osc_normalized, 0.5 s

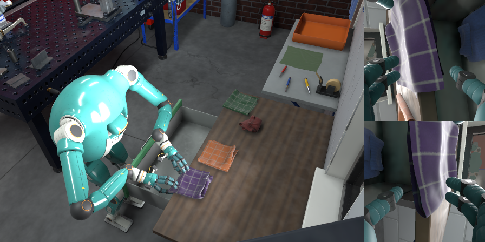R 508 -133 775, 91 19 -37, 36 7 93, 59, tips 0 -39 146, 12 37 147, -12 37 147. L 513 -17 773, 80 -43 -41, -37 18 -91, 69, tips 0 44 145, 12 -42 147, -12 -42 147. Base. Camera 958 -872 2078, -32 64 -70, 91 42 -4

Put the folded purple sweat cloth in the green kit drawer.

[0.048, 0.007, 0.029, 0.017, -0.102, -0.044, 0.11, 0.000, 0.014, 0.000, 0.000, 0.000, 0.000, 0.000, 0.000, 0.000, 0.048, -0.037, 0.030, -0.089, -0.133, -0.177, 0.11, 0.000, -0.029, 0.000, 0.000, 0.019, 0.000, 0.000, 0.020, 0.000, 0.000, 0.000, 0.000]
